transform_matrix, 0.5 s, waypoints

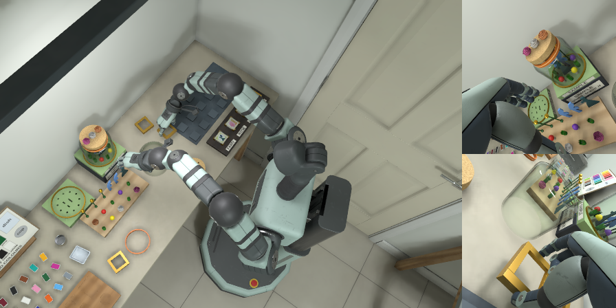R 549 -226 58, 0 0 -100, 42 91 0, 36, tips 12 7 104, 13 74 105, 5 37 55, -8 34 49. L 562 37 266, 0 0 -100, -100 0 0, 81, tips 13 10 103, 18 -89 104, 3 -89 105, -11 -90 102. Base. Camera 278 449 1526, -1 -41 -91, -95 -28 14
right matrix: -0.905 0.424 -0.003 0.549 0.424 0.905 0.002 -0.226 0.004 0.000 -1.000 0.058; gripper: 0.036; thumb: 0.012 0.007 0.104; index: 0.013 0.074 0.105; middle: 0.005 0.037 0.055; ring: -0.008 0.034 0.049
left matrix: -0.001 -1.000 -0.002 0.562 -1.000 0.001 0.002 0.037 -0.002 0.002 -1.000 0.266; gripper: 0.081; thumb: 0.013 0.010 0.103; index: 0.018 -0.089 0.104; middle: 0.003 -0.089 0.105; ring: -0.011 -0.090 0.102
base: 0.000 0.000 0.000

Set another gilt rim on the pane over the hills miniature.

right matrix: -0.902 0.432 -0.009 0.458 0.432 0.902 0.008 -0.305 0.011 0.003 -1.000 0.068; gripper: 0.021; thumb: 0.013 0.018 0.104; index: 0.014 0.062 0.105; middle: 0.005 0.038 0.053; ring: -0.008 0.035 0.047
left matrix: -0.001 -1.000 -0.001 0.561 -1.000 0.001 0.001 0.037 -0.001 0.001 -1.000 0.267
